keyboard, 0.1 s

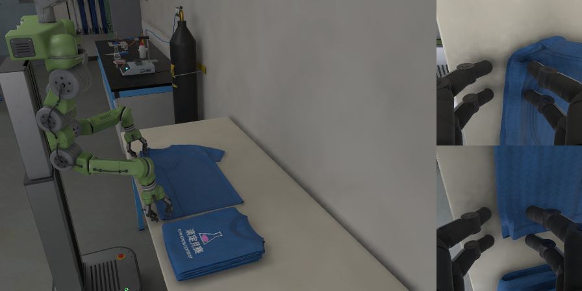R -250 957 1220, 22 97 8, 91 -23 34, 37, tips 18 -27 147, 18 26 147, -18 27 147, -18 -27 147. L -457 957 1785, 22 97 8, 91 -23 34, 37, tips 18 27 147, 18 -26 147, -18 -26 146, -18 26 147. Base. Camera 982, 0 46 89, 100 0 0

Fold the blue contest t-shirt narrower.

R> a2 r2 s1 j1 z6 thumb 0 2 0 index 0 -2 0 middle 0 -1 0 ring 0 2 0 L> a2 r2 s1 j1 z5 thumb 0 -1 0 index 0 2 0 middle 0 2 0 ring 0 -2 0
